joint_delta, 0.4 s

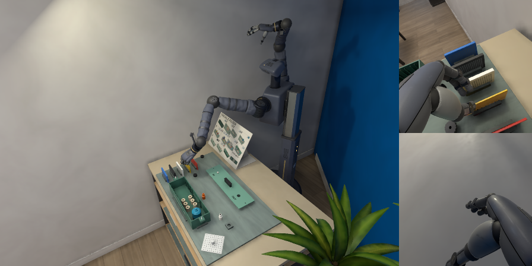R joints 163 12 -54 73 88 -104 36, 222 9 825, 68 7 -73, 59 54 60, 96, tips 15 -12 123, 21 106 124, 4 106 125, -13 107 122, -28 104 102. L joints 110 32 118 87 -64 -51 -66, 383 714 116, 30 -21 -93, -43 -90 6, 17, tips 15 -31 125, 24 -63 125, 6 -62 125, -10 -40 66, -21 -39 60. Torso joints 694. Base. Camera -627 1666 1219, 56 -63 -53, -78 -62 -10

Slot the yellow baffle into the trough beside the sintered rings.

L497517519496512481489499t500500500i500500500m500500500r500500500l500500499 B500500500
